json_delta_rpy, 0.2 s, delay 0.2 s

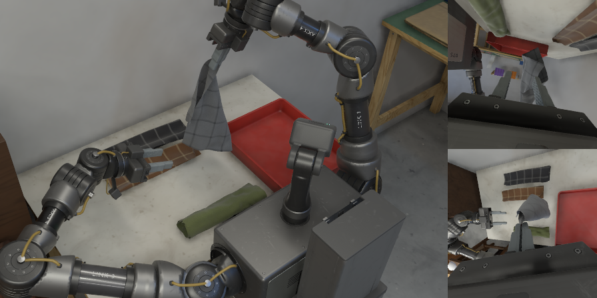R 446 -62 396, 22 30 -93, 15 -95 -27, 2. L 429 119 173, -7 -94 -34, 100 -8 0, 45. Base. Camera -474 658 1212, 56 -46 -69, -61 -79 3

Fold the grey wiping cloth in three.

{"right": {"grip": 0.00}}
